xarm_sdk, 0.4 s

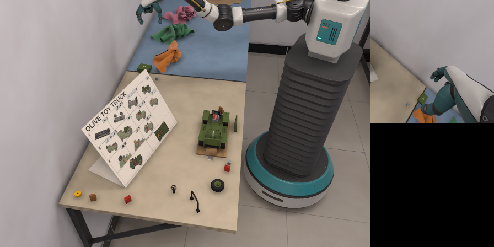R 407 -735 1154, 0 0 -100, 50 -87 0, 69, tips 15 5 124, 24 89 125, 6 89 125, -10 40 66, -21 39 60. Base. Camera 1531 152 1877, -61 -38 -70, -52 85 -1
arm.set_servo_cartesian([407.4, -734.7, 1153.5, -179.9, 0.1, 29.8])
arm.set_gripper_position(614)
arm.move_thumb(15.4, 4.6, 124.3)
arm.move_index(23.9, 89.0, 125.1)
arm.move_middle(6.3, 89.0, 125.4)
arm.move_ring(-9.7, 39.9, 66.5)
arm.move_little(-21.2, 38.9, 59.6)
base.move(0.0, 0.0, 0.0)

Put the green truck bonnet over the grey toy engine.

arm.set_servo_cartesian([405.4, -735.6, 1153.5, -179.9, 0.0, 29.8])
arm.set_gripper_position(613)
arm.move_thumb(15.4, 4.7, 124.3)
arm.move_index(23.9, 89.1, 125.0)
arm.move_middle(6.3, 89.2, 125.4)
arm.move_ring(-9.8, 39.9, 66.6)
arm.move_little(-21.0, 38.9, 59.7)
base.move(-77.9, -32.8, 4.2)
